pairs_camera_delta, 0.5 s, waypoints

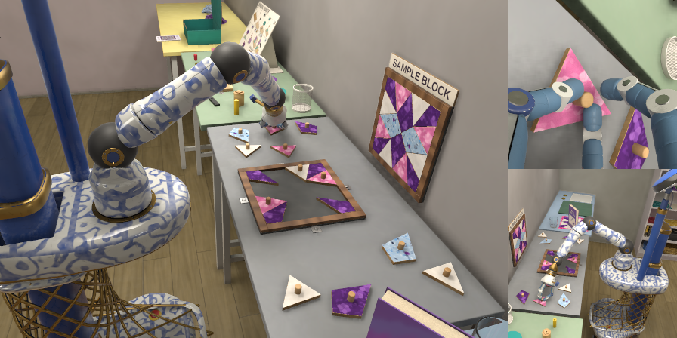R 78 -176 1469, 6 19 98, 91 -42 2, 18, tips 0 -18 146, 15 8 146, -14 8 147. Base. Camera 685, 2 -84 -55

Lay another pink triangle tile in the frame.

position x=+0 y=-8 z=-6 grip=-18 thumb thumb_x=+0 thumb_y=+6 thumb_z=-2 index index_x=-7 index_y=-4 index_z=-3 middle middle_x=+7 middle_y=-4 middle_z=-3
